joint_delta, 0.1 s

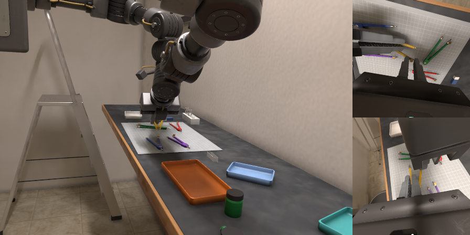R joints 79 30 -115 109 -14 -15 -102, 487 -7 60, 21 72 -67, 96 -27 0, 5. L joints 90 0 -108 78 -72 3 156, 532 23 66, 0 -1 -100, 22 97 0, 13. Torso joints 765. Base. Camera 105 -786 257, 50 84 -21, 87 -50 6

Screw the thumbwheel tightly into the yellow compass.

R500500500500500500500495 L500500500499500500500487 B500500500
